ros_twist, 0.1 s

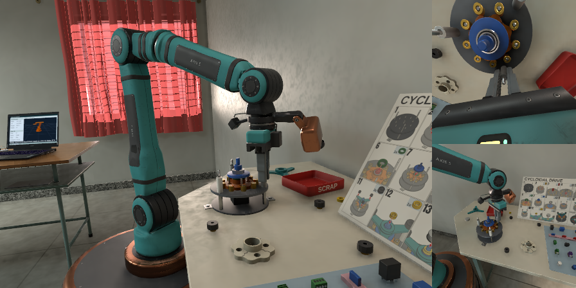R 474 -240 79, 0 0 -100, 27 96 0, 14. Camera 491 -923 282, -19 97 -17, 98 18 -6

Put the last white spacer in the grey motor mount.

twist: {linear: {x: 0.000, y: 0.000, z: 0.000}, angular: {x: 0.00, y: 0.00, z: 0.00}}
gripper: {position: 0.029}
